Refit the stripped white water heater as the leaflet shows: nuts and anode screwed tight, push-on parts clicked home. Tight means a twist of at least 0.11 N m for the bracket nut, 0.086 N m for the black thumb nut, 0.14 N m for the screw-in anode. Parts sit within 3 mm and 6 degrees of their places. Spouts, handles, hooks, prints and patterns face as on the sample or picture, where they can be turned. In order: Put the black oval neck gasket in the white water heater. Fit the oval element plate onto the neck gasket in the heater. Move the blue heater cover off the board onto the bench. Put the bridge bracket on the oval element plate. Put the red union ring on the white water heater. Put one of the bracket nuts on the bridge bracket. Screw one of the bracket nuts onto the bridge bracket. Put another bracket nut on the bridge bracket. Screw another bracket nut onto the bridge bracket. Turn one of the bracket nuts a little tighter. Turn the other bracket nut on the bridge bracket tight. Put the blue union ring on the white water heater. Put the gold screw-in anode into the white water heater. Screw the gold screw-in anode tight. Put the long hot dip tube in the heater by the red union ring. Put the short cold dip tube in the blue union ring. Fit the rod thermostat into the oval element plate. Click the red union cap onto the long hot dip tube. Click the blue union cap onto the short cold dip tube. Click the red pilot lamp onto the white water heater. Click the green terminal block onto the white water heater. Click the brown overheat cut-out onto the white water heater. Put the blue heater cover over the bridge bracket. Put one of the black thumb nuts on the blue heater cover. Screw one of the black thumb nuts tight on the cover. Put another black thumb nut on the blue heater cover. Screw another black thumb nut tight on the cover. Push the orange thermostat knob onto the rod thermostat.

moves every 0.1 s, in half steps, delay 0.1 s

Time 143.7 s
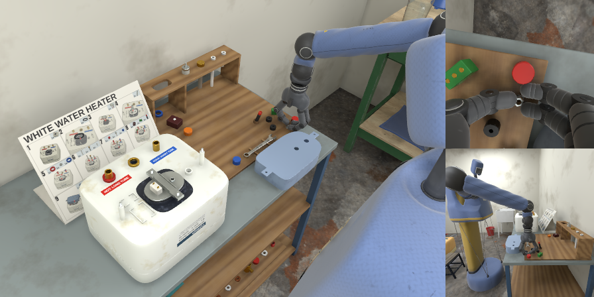C545 R588774567499600501578501438004t500484659i515509660m485512661e677642523

Rt500506498i500499498m500495498
Rt500507497i500499498m500493498
Rm500493497
Ri500498499m500492496
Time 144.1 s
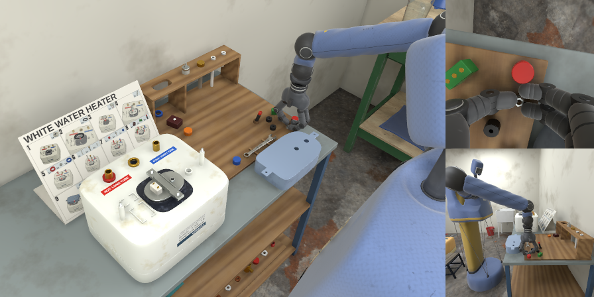C545 R588774567499600501578501438003t500485659i515507658m485513661e677642523

hold
hold
R500492498
R500486498
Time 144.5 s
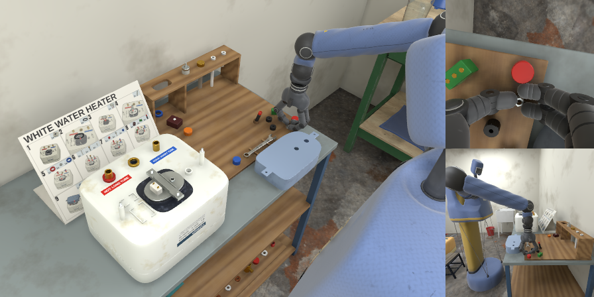C545 R588774567499600501578501438002t500485659i515506658m485513661e677642523

R498472496
R493458490500498500500
R474450472500488500500
R453448453500476500500e480476505
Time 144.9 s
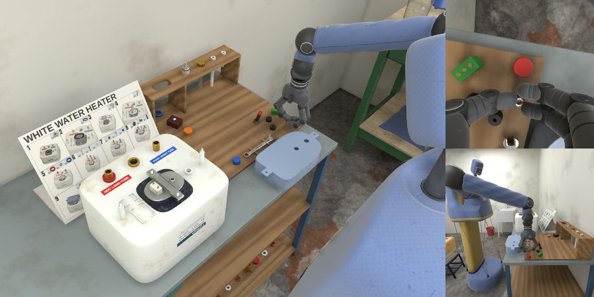C545 R587768566499600501579501439002t500485659i515506658m485513661e678641523

R440446442500470498500e465474510
R434444436500468498500e463472510
R432446434498466500500e457474511
R432444434498466500500e453474511
